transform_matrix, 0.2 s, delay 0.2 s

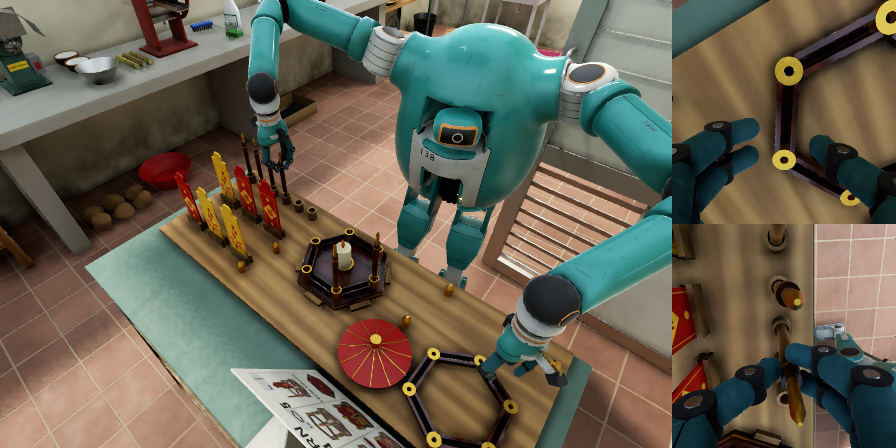R 307 -417 156, -7 1 -100, -98 16 7, 4, tips 0 -10 146, 12 9 147, -12 13 147. L 541 283 84, -1 0 -100, 77 -63 -1, 36, tips 0 27 145, 12 -26 147, -12 -26 147. Base. Camera 960 189 776, -60 -39 -70, -52 85 -2
right matrix: -0.161 -0.984 -0.069 0.307 -0.987 0.161 0.008 -0.417 0.003 0.069 -0.998 0.156; gripper: 0.004; thumb: 0.000 -0.010 0.146; index: 0.012 0.009 0.147; middle: -0.012 0.013 0.147
left matrix: 0.632 0.775 -0.011 0.541 0.775 -0.632 0.002 0.283 -0.006 -0.010 -1.000 0.084; gripper: 0.036; thumb: 0.000 0.027 0.145; index: 0.012 -0.026 0.147; middle: -0.012 -0.026 0.147
base: 0.000 0.000 0.000

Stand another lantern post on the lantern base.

right matrix: -0.162 -0.984 -0.069 0.308 -0.987 0.161 0.008 -0.416 0.003 0.069 -0.998 0.197; gripper: 0.000; thumb: 0.000 -0.008 0.144; index: 0.012 0.007 0.145; middle: -0.012 0.010 0.146
left matrix: 0.633 0.774 -0.011 0.541 0.775 -0.633 0.002 0.283 -0.006 -0.010 -1.000 0.084; thumb: 0.000 0.027 0.146; middle: -0.012 -0.026 0.146
